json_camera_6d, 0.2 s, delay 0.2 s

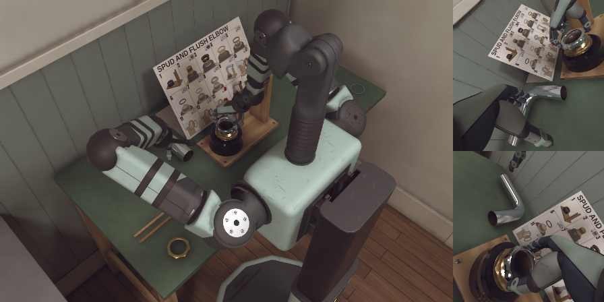R 0 -93 1490, 4 63 78, -86 -37 35, 63, tips 13 3 105, 20 78 105, 6 79 105, -9 36 47. L -187 -12 1366, 0 62 79, 18 78 -61, 76, tips 13 5 105, 18 -84 105, 3 -84 105, -10 -84 102. Base. Camera 2013, 0 -62 -79
{"right": {"position": [0.000, -0.093, 1.490], "rotation": [-0.508, 0.685, -0.523, -0.861, -0.374, 0.346], "gripper": 0.063, "thumb": [0.013, 0.003, 0.105], "index": [0.020, 0.078, 0.105], "middle": [0.006, 0.079, 0.105], "ring": [-0.009, 0.036, 0.047]}, "left": {"position": [-0.187, -0.012, 1.366], "rotation": [0.984, -0.142, 0.109, 0.179, 0.775, -0.606], "gripper": 0.076, "thumb": [0.013, 0.005, 0.105], "index": [0.018, -0.084, 0.105], "middle": [0.003, -0.084, 0.105], "ring": [-0.010, -0.084, 0.102]}, "base": [0.000, 0.000, 0.000]}

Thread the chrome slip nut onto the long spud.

{"right": {"position": [0.000, -0.093, 1.490], "rotation": [-0.756, 0.524, -0.392, -0.653, -0.569, 0.499], "gripper": 0.048, "thumb": [0.014, 0.024, 0.103], "index": [0.019, 0.067, 0.106], "middle": [0.005, 0.069, 0.105], "ring": [-0.009, 0.037, 0.047]}, "left": {"position": [-0.187, -0.012, 1.366], "rotation": [0.984, -0.142, 0.110, 0.179, 0.775, -0.606], "gripper": 0.076, "thumb": [0.013, 0.005, 0.105], "index": [0.018, -0.084, 0.105], "middle": [0.003, -0.084, 0.105], "ring": [-0.010, -0.083, 0.102]}, "base": [0.000, 0.000, 0.000]}
